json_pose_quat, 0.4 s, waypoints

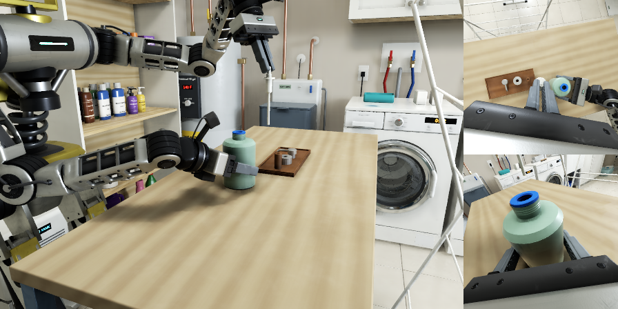R 536 98 44, 42 83 -37, 89 -45 0, 76. L 570 188 265, 40 -18 -90, -42 -91 -1, 7. Camera 812 -598 293, -38 88 -28, 92 39 -1
{"right": {"position": [0.536, 0.098, 0.044], "rotation": [0.293, -0.705, -0.434, -0.477], "gripper": 0.076}, "left": {"position": [0.570, 0.188, 0.265], "rotation": [0.046, 0.951, -0.210, 0.222], "gripper": 0.007}}

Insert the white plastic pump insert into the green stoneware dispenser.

{"right": {"position": [0.536, 0.098, 0.042], "rotation": [0.293, -0.705, -0.435, -0.477], "gripper": 0.066}, "left": {"position": [0.523, 0.110, 0.287], "rotation": [0.071, 0.925, -0.304, 0.215], "gripper": 0.000}}
